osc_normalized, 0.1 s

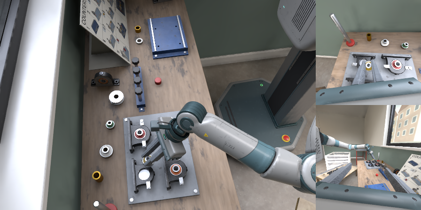R 458 -300 253, 26 96 -7, 96 -27 -10, 128. L 752 389 95, 56 9 -82, 17 -99 0, 20. Camera 727 674 937, -5 -50 -86, -99 17 -4

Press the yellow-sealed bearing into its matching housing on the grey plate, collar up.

[0.000, 0.000, 0.000, 0.000, 0.000, 0.000, -1.00, 0.023, 0.042, -0.028, 0.000, 0.000, 0.000, 1.00]
